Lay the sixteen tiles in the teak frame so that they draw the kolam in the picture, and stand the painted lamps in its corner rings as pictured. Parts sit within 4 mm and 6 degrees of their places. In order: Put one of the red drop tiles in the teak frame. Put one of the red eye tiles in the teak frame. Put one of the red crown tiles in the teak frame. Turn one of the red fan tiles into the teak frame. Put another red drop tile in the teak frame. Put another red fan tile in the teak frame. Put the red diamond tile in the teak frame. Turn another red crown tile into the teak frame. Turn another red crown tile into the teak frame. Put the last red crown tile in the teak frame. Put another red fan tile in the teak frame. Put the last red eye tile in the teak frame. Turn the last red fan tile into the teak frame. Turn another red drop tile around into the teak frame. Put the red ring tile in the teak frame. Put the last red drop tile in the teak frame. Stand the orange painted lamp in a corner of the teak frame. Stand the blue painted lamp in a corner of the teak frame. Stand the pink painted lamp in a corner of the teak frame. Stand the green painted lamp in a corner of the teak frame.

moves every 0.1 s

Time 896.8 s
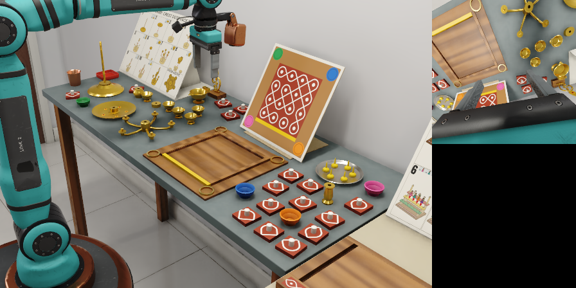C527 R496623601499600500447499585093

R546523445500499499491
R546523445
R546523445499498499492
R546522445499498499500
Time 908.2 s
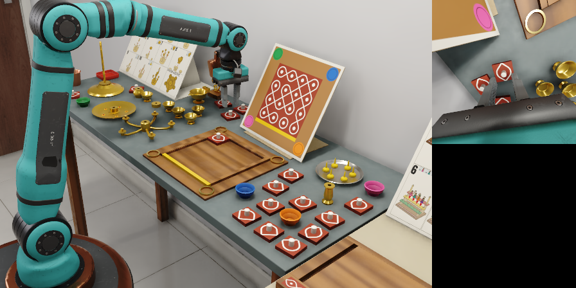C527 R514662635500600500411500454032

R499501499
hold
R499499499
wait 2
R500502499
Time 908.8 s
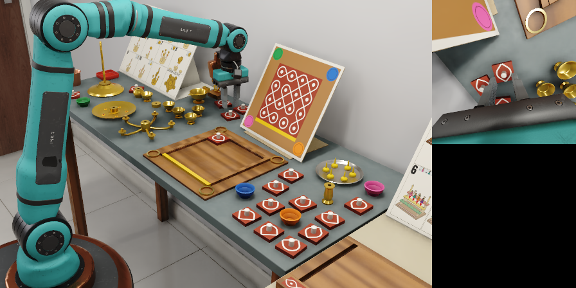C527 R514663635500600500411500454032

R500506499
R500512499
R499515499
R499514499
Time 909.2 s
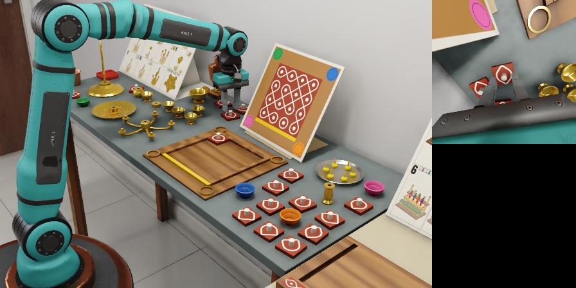C527 R514667635500600500411500454032

R499510499
hold
hold
hold
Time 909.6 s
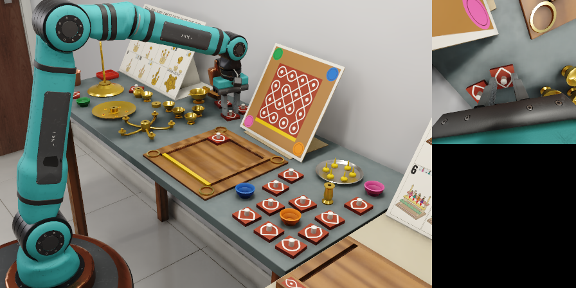C527 R514669635500600500411500454032

R500499499500500500468
hold
hold
R499499500
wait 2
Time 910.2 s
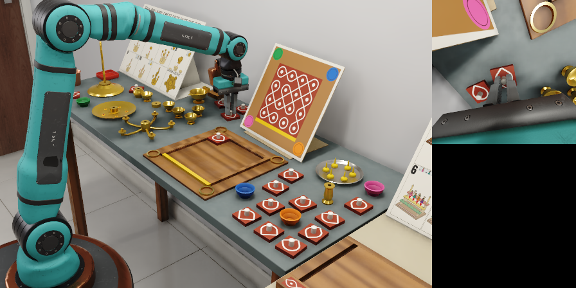C527 R514669635500600500411500454011

R499491499
R499482498500499500500
R497470492500497500500
R494465483500496500500
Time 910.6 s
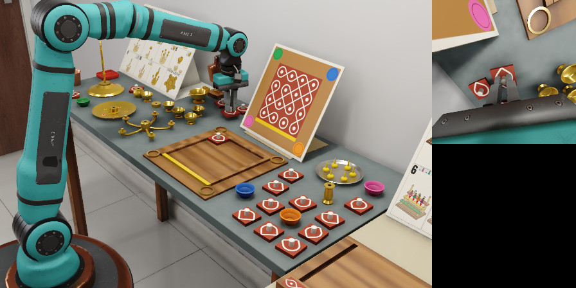C527 R513665634500600500412500453011

R488470464500494500500
R484481446500494500500
R487492431500493500500
R495497424500493500500
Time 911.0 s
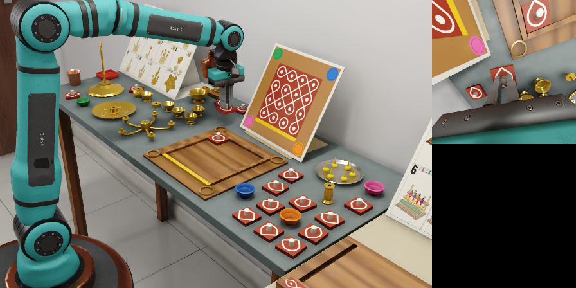C527 R509657618500600501416501447011

R503499421499493500500
R507500421499493500500
R506501426499494500500
R504504434499495500500
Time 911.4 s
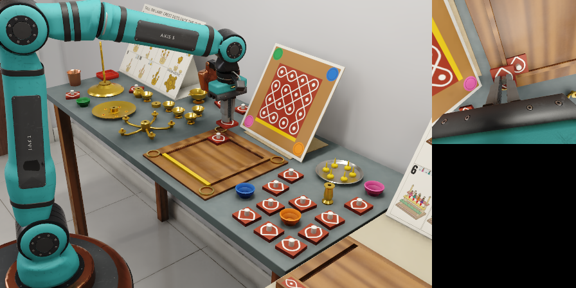C527 R511657591500600501420501439011

R502509451499496500500
R501514468
R501515485
R500512494
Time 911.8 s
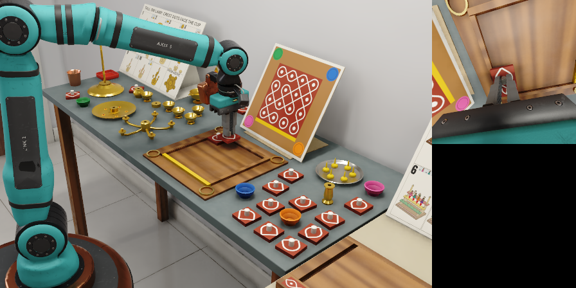C527 R512661577500600501423500437011

R499507499
R499503500
hold
hold
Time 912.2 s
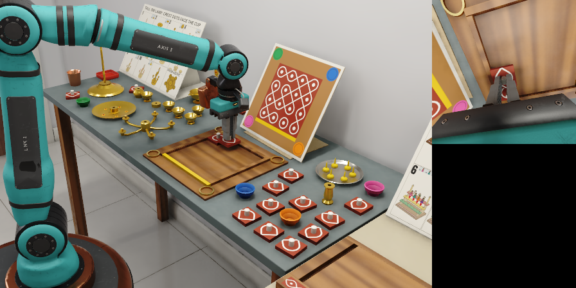C527 R512664577500600500423500437011

hold
R499500500
R499502500500499499500
R499504501
R499504501
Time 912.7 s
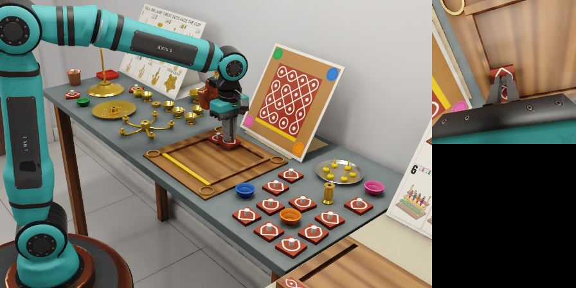C527 R512665577500600500423501436011

R499503501
R499504501
R499504501
R499505501
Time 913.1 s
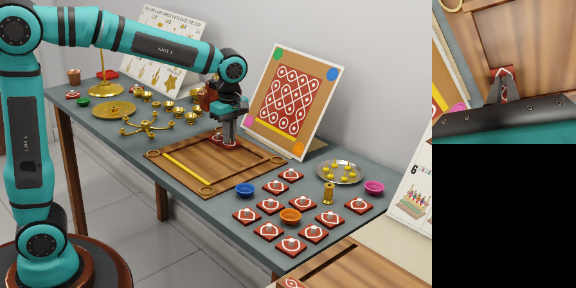C527 R512667578500600500423501436011

R499504500
hold
hold
R499500500
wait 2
R499500500500500500521
